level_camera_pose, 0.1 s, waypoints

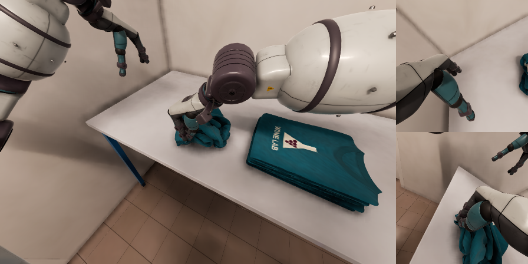R -39 329 304, 1 100 0, -82 1 57, 0, tips 19 50 153, 30 59 154, 5 65 153. L -251 188 554, 0 100 0, -30 0 -96, 119, tips 22 14 152, 30 -130 154, 6 -130 154. Base. Head 17 46. Camera 426, 0 72 70, 100 0 0
R490582326501600500418501557000t500500500i500500500m500500500 L437547388500600500470500404119t500500500i500500500m500500500 B500500500 E500500

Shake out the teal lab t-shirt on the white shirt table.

R491580327500600500418500558000t507533484i497478489m502491495
